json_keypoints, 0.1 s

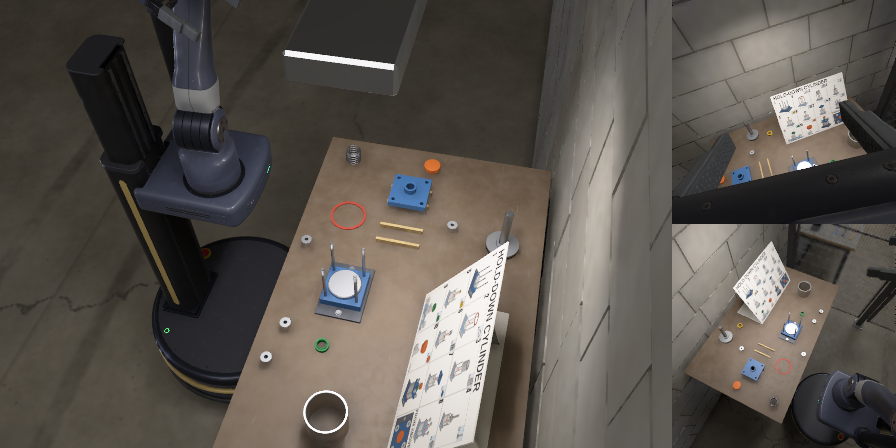R 263 -172 695, 88 -21 -42, -19 -98 9, 110. Base. Camera 755 -1036 1345, -21 58 -78, 96 27 -5
{"arm": {"points": [157.2, -146.4, 745.1, 275.7, -108.5, 689.0, 250.5, -235.5, 700.5]}, "base": [0.0, 0.0, 0.000]}

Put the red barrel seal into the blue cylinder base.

{"arm": {"points": [177.4, -142.7, 757.9, 287.7, -87.7, 699.3, 280.7, -217.2, 708.9]}, "base": [0.3, -0.1, 0.001]}
